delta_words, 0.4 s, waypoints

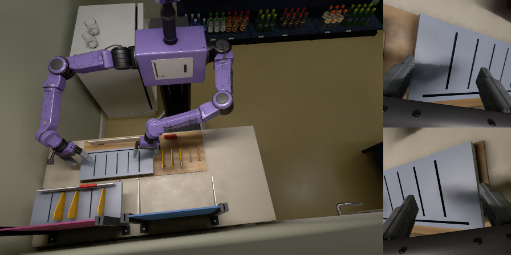R -562 1095 320, 43 85 -30, -90 42 -9, 94. L -237 1093 353, -36 85 -38, -90 -42 -9, 94. Base. Camera 1205, 1 90 43, 100 -1 0

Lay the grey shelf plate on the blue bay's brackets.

R right 3 down 29 near 2 open 1 L right 2 down 30 near 3
